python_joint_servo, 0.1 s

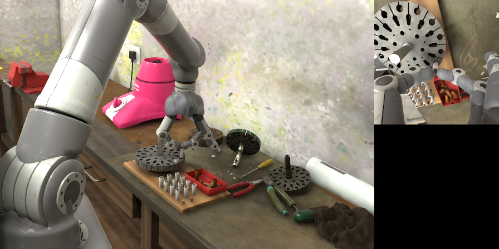R joints -42 35 -1 89 -17 66 33, 507 403 88, 0 0 -100, 99 -16 0, 4, tips 0 -16 158, 30 98 176, 0 11 160, -30 103 173. Torso joints 630. Camera -4 -672 611, 41 84 -35, 91 -42 5
arm.servo_j([-0.740, 0.603, -0.011, 1.556, -0.303, 1.152, 0.571])
arm.gripper.move(0.004)
arm.move_thumb(0.000, -0.016, 0.158)
arm.move_index(0.030, 0.098, 0.176)
arm.move_middle(0.000, 0.011, 0.160)
arm.move_ring(-0.030, 0.103, 0.173)
torso.move(0.630)

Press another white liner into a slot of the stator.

arm.servo_j([-0.741, 0.609, -0.011, 1.559, -0.300, 1.140, 0.576])
arm.gripper.move(0.000)
arm.move_thumb(0.000, -0.011, 0.155)
arm.move_middle(0.000, 0.003, 0.156)
arm.move_ring(-0.030, 0.108, 0.169)
